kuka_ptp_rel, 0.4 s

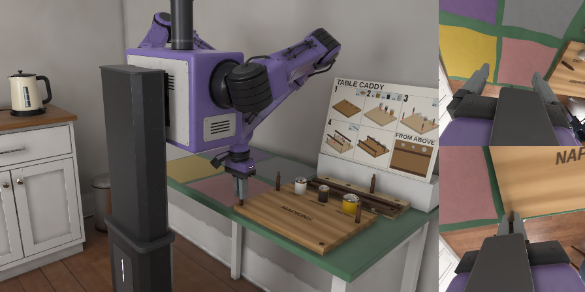R joints 111 2 41 139 -105 -55 155, 222 -71 63, 9 0 -100, 2 -100 1, 12. L joints 133 40 41 122 -51 -70 82, 418 171 212, 0 0 -100, 1 -100 0, 94. Torso joints 825. Base. Camera -561 -871 567, 62 72 -29, 76 -65 1

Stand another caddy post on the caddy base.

R: PTP_REL {A1 0.02, A2 -0.21, A3 0.05, A4 -0.01, A5 0.03, A6 -0.17, A7 0.29}
R: GRIP(36.3)
